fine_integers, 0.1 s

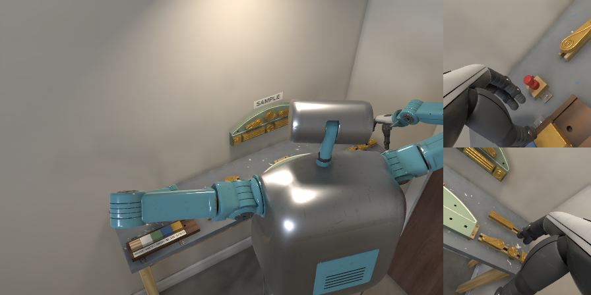R 369 -432 239, 0 0 -100, 100 0 0, 96, tips 15 -12 123, 21 106 124, 4 106 125. L 336 441 85, -2 2 -100, -98 -18 1, 38, tips 15 -20 125, 24 -73 125, 7 -73 126. Base. Camera -561 404 1151, 75 -14 -65, -23 -97 -4
36860,-43164,23929,22199,22182,13,9600,1503,-1200,12308,2122,10562,12425,404,10632,12533,33638,44075,8477,-24052,20135,450,3764,1500,-1994,12461,2424,-7261,12549,696,-7255,12575,0,0,0

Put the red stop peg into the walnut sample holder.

36891,-43104,23926,22198,22187,0,9600,1500,-1198,12309,2123,10560,12426,403,10630,12534,38690,44349,8272,-22699,21706,143,3801,1471,-2022,12461,2419,-7187,12544,694,-7263,12571,0,24,0
